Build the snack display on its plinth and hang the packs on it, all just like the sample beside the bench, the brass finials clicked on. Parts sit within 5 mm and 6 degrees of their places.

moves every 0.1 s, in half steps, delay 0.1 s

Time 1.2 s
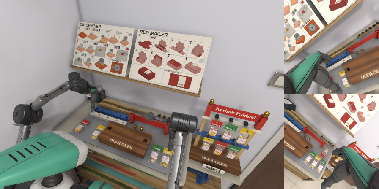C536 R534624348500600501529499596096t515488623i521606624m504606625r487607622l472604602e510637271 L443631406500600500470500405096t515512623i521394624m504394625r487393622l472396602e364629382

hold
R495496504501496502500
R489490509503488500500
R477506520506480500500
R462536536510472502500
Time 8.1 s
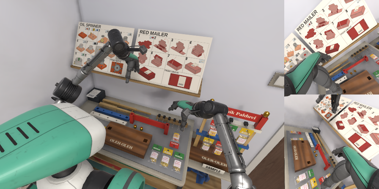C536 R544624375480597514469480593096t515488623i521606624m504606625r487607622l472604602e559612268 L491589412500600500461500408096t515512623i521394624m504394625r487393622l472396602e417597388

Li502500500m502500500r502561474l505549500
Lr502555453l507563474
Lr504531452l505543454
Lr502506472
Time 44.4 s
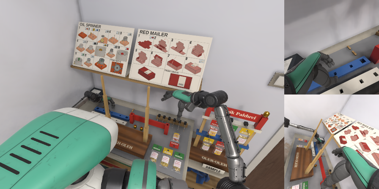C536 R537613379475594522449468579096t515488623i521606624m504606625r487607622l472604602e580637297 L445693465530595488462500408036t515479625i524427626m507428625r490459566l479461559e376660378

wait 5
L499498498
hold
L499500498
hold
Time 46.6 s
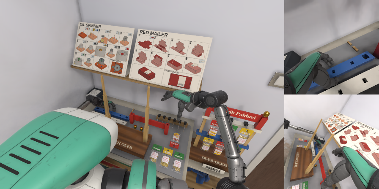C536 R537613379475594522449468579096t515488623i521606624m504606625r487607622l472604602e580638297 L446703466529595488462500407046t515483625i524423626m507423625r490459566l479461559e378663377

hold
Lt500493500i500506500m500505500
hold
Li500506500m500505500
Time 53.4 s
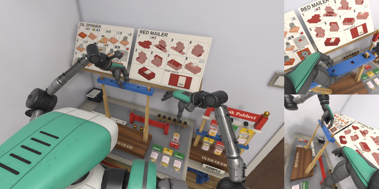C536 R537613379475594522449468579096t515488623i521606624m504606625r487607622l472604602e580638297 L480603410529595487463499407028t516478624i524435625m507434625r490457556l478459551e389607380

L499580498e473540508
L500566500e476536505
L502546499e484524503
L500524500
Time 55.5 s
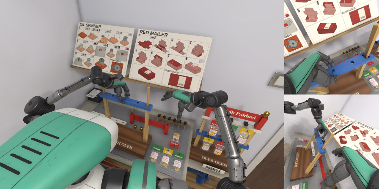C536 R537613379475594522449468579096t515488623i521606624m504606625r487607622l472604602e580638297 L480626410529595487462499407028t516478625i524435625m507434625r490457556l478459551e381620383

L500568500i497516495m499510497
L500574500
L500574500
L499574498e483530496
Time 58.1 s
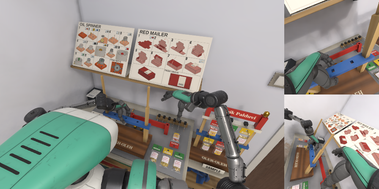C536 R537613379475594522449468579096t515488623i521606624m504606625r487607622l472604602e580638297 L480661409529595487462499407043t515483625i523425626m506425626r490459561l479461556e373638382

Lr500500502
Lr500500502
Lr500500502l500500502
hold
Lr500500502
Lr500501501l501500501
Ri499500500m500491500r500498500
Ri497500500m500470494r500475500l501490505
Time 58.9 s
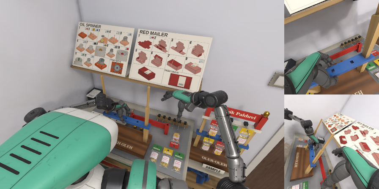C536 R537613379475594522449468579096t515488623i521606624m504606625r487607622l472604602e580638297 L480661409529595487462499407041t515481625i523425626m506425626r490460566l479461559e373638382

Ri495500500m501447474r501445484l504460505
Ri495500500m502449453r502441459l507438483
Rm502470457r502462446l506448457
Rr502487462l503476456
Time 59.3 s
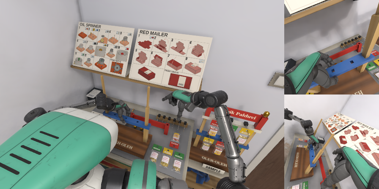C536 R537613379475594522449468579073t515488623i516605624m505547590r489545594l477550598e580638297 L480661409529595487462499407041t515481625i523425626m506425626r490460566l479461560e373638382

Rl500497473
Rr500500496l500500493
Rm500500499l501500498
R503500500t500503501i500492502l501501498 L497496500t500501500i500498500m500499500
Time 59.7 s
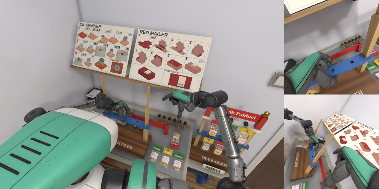C536 R537613379475594522449468579072t515488623i515605624m506544575r490540567l478538562e580638297 L480661409529595487462499407041t515481625i523425626m506425626r490460566l479461560e373638382

R517508504506500498500t500508502i500486502 L493480501
R532518509512498495500t500511501i500484501 L487460503
R543542521515496492500t500512501i500488500 L484446500498500501500t500501500
R546568534518494490500t500510500i500490500 L482438492501500504500e493464498
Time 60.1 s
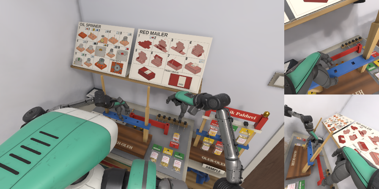C536 R541615381477593527447464577054t515497625i515590626m506544574r490540566l479539560e579643299 L477655410529595487462499407043t515482625i523423626m507424626r490460566l479461560e373636382

R534582548521488487500t500510500i500488500 L477434464504502510500e495454497
R515586553518484484500t500510500i500488500 L469434437503502516500e496450495
R498586558515482481500t500510500i500488500 L458432428505500517500
R487584562513482481500t500509500i500495500 L449428436505500514500
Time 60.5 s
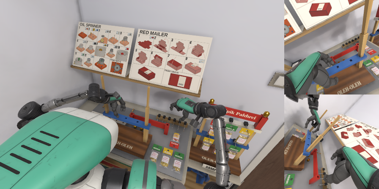C536 R548633392483591538437460566035t515509625i515576626m506544574r490540566l479539560e575659303 L471642401521597488462497408044t515483625i523423626m507424626r490460566l479461560e372627381

R480582565511482479500t500509500i500495500 L436424455504502510500
R474578568510482478500t500509500i500497500 L427426474
R471576570507482478500t500503499i500494499 L419430496497504500500
R471574573506484479500t501521495i503476493m500500498r500500498l500500498 L415436518496506495500
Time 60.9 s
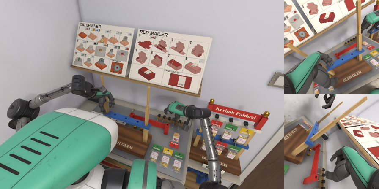C536 R543651406491590543422467554022t515520625i515570626m506544574r490540566l479539560e574662306 L457626392516598491461498408044t515483625i523423626m507424626r490460566l479461560e366619377

R474570576506484479500t500504500i499500500m500500501r500500499l500499500 L414446541492508491500
R473566579506486479500t501514497i501491497m500500499r500500499l500500499 L417454557489510488500e450514470
R476564582504488480500t499494502i498513503m500500501r500500501l500500501 L422464571490512485500
R480564584504490480500 L428472579487514485500
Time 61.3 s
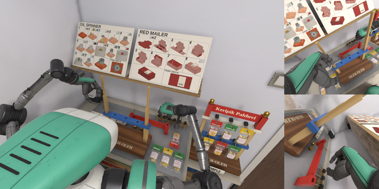C536 R538667423500589545412479543004t516532623i516559623m506544574r490540565l479539559e570665318 L439614402523596484455496411044t515483625i523423626m507424626r490460566l479461560e354621371

R484560585503492479500 L436482582484518488500
R490558589501494480500 L445492580484522490500
R500552591501498483500 L468500557488520495500
R507546590502500485500 L487502530493516501500
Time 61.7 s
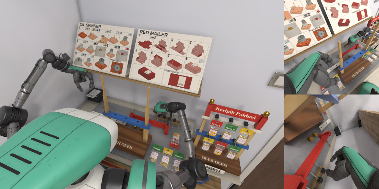C536 R535680442510588546408491537016t515526625i515568625m506544574r490540566l478539560e561667334 L426611418528591470442491419044t515483625i523423626m506424626r490460566l479461560e354624371

R510532569502502487500 L497502508497508503500
R513518545502502490500
R508506522503502495500 L500498497500500500500
hold
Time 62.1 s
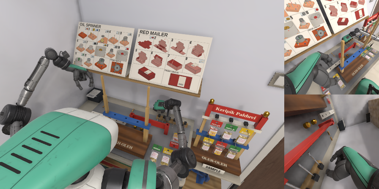C536 R537687456518587546407499537016t515525625i515569625m506544574r490540566l478539560e553665346 L426612421525590466438488423044t515483625i523423626m506424626r490460566l479461560e357623373

hold
L502500499
hold
hold
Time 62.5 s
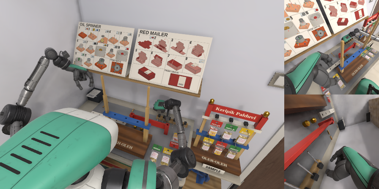C536 R538687456518586547408499538016t515525625i515569625m506544574r490540566l478539560e553665347 L426611420526590466438488423044t515483625i523423626m506424626r490460566l479461560e357623373

hold
R502498499
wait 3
R500514500499500498500
R500528500
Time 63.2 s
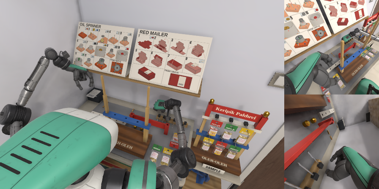C536 R538687456518586547408499538016t515525625i515569625m506544574r490540566l478539560e553665346 L426611420526590466438488423044t515483625i523423626m506424626r490460566l479461560e357623373

R498540501
R500542500498498501500
R500534500
R499524498500500500500
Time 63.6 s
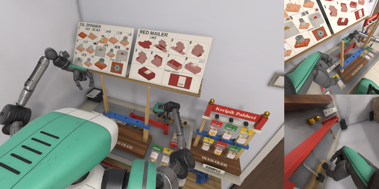C536 R538695456518587546407500537016t515525625i515569625m506544574r490540566l478539560e552667346 L426611420526590466438488423044t515483625i523423626m506424626r490460566l479461560e357623373

R499514498
hold
hold
Rt500504500i500497500
Rt500506500i500495500
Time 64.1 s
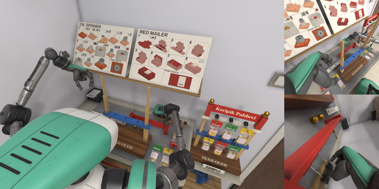C536 R538698456518587546407500537016t515525625i515569625m506544574r490540566l478539560e551669346 L426611420526590466438488423044t515483625i523423626m506424626r490460566l479461560e357623373

Rt500506500i500495500
Rt500503500i500495500
Rt501500500i500495500
Ri501495500
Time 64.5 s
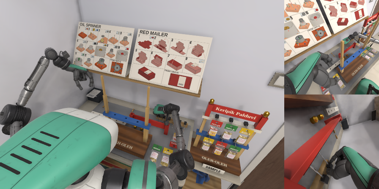C536 R538698456518587546407500537009t515530625i515563626m506544574r490540566l478539560e551669346 L426611420526590466438488423044t515483625i523423626m506424626r490460566l479461560e357623373

R500500500i501494500
Ri501494500
Rt500507499i500496499
Rt500514496i501491496m500500498r500500498l501500498
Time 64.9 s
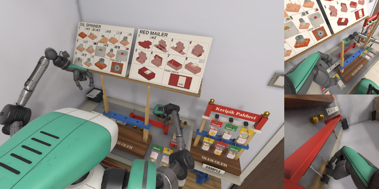C536 R538698456518587546407500537008t515528625i516558626m506544574r490540566l478539560e551669346 L426611420526590466438488423044t515483625i523423626m506424626r490460566l479461560e357623373

Rt501520494i502486494m500500497r500500497
Rt502519494i503484493m500500497l501500497
Ri503482493m500500497r500500497
R502498499t502518494m500500497r500500497l501500497
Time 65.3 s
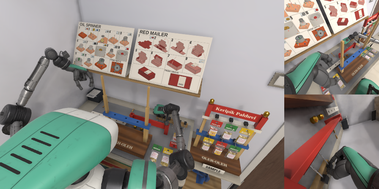C536 R538698456518587546407500537005t515531624i516558625m506544572r490540564l479539558e551669346 L426611420526590466438488423044t515483625i523423626m506424626r490460566l479461560e357623373

Rm500500497
R503498497m500500497r500500497l500500498
Rm500500497l500500498
hold
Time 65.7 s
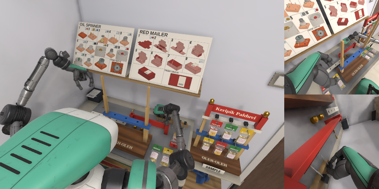C536 R538698456518587546407500537005t515531624i516558625m506544568r490540560l479539555e551669345 L426611420526590466438488423044t515483625i523423626m506424626r490460566l479461560e357623373

Rm500500497r500501498l500501498
hold
hold
R500484500m500501498r500501498l500501499
R500466500
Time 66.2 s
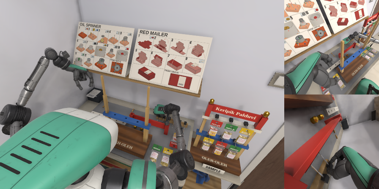C536 R538698456518587546407500537005t515531624i516558625m507544564r490541558l478541552e552669345 L426611420526590466438488423044t515483625i523423626m506424626r490460566l479461560e357623373

R503454497
R504450489499500498500t503518494r499502499l500501499
R505438466497500500500
R510432441496502498500
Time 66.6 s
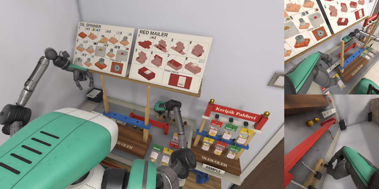C536 R539688454519587546407500537006t515531624i516558625m507545563r490542556l478542551e553666346 L426611420526590466438488423044t515483625i523423626m506424626r490460566l479461560e357623373

R512436420493502498500e549484449
R509442407493500498500
R505448403492500499500
R501454401490502498500
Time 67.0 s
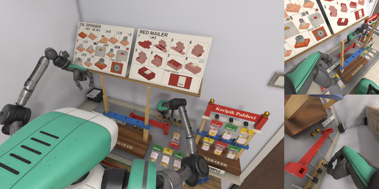C536 R541674436521588542408503538006t515531624i516558625m507545563r490543556l478542551e563663336 L426611420526590466438488423044t515483625i523423626m506424626r490460566l479461560e357623373

R495456400490502498500
R491456399492502499500
R485454401492502499500
R480452401492500499500
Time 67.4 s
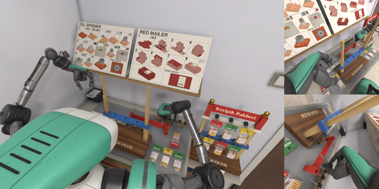C536 R540664415523590538408506540006t515531624i516558625m507545563r490543556l478542551e572659322 L426611421526590466438488423044t515483625i523423626m506424626r490460566l479461560e357623373

R472452405490500501500
R465450408490502501500
R456448413493502501500
R449448417493500501500
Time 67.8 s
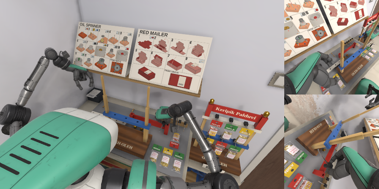C536 R533654395523592533409509540006t515531624i516558625m507545563r490543556l478542551e577651310 L426611420526590466438488423044t515483625i523423626m506424626r490460566l479461560e357623373

R441446427
R433444436496500501500
R421442452497500503500
R413444473501500504500
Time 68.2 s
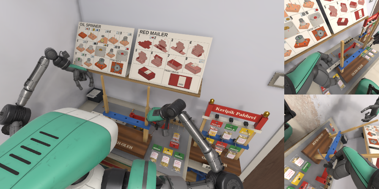C536 R520642379523592530409510540006t515531624i516558625m507545563r490543556l478542551e578645310 L426611420525590466438488423044t515483625i523423626m506424626r490460566l479461560e357623373

R409452505505498503500 L498500501
R413466534510498502500
R429490562514498504500
R451516580515496505500
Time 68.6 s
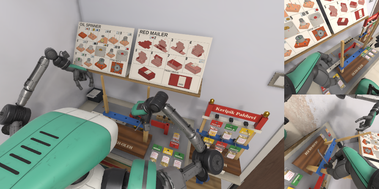C536 R501633383522591535408506540006t515531624i516558625m507545563r490543556l478542551e571644333 L426611420525590466438488423044t515483625i523423626m506424626r490460566l479461560e357623373

R476546582517496504500
R497564572515496502500
R505564546
R507552520506498500500
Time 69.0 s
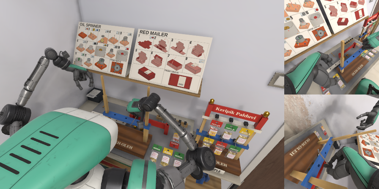C536 R496643399519588544407501538006t515531624i516558625m507545563r490543556l478542551e567649338 L426611421525590466438488423044t515483625i523423626m506424626r490460566l479461560e357623373

R504530507
hold
hold
hold
hold
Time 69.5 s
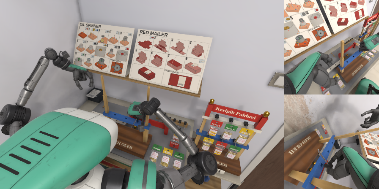C536 R497648401519587546407500537006t515531624i516558625m507545563r490543556l478542551e568653334 L426611420526590466438488423044t515483625i523423626m506424626r490460566l479461560e357623373

R502500499501500504500
R500502500502500506500
R500504500
R500508500501500502500
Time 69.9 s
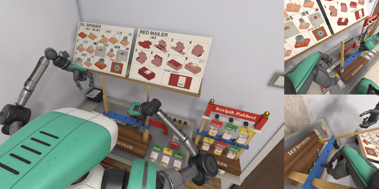C536 R497649401516587547407498537006t515531624i516558625m507545563r490543556l478542551e568653333 L426611420526590466438488423044t515483625i523423626m506424626r490460566l479461560e357623373

R500508500
R500508500
R500510500
R500510500
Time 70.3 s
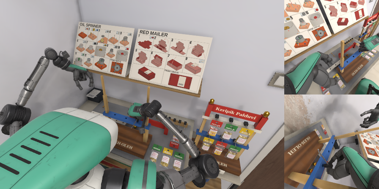C536 R497651401516587547407497537006t515531624i516558625m507545563r490543556l478542551e569654331 L426611420526590466438488423044t515483625i523423626m506424626r490460566l479461560e357623373

R500508500
R499508498
hold
hold
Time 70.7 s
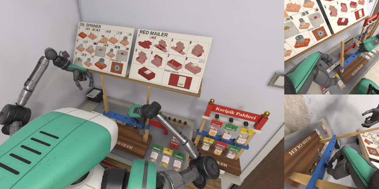C536 R496653401516587547407497537006t515531624i516558625m507545563r490543556l478542551e569655330 L426611420526590466438488423044t515483625i523423626m506424626r490460566l479461560e357623373

hold
R502508499500498500500
R502514499
R500516500t501517495
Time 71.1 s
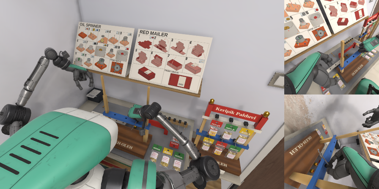C536 R497654401516587547407497536006t515531624i516558625m507545563r490543556l478542551e570655330 L426611420526590466438488423044t515483625i523423626m506424626r490460566l479461560e357623373

R500514500499500498500
R500510500
hold
hold
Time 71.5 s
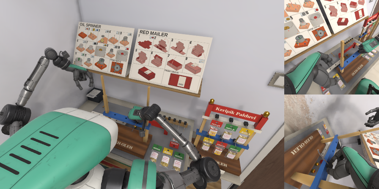C536 R497656401516587547407498536006t515531624i516558625m507545563r490543556l478542551e570656329 L426611420526590466438488423044t515483625i523423626m506424626r490460566l479461560e357623373

hold
Rt501509498i501491497
Rt501500500i500499500
Rt500499500i500501500
Rt500499500i500502500
Rt500498500i500502500
Rt501497500i500502500
Rt501494500i499507500m500498503r500499504l501498502
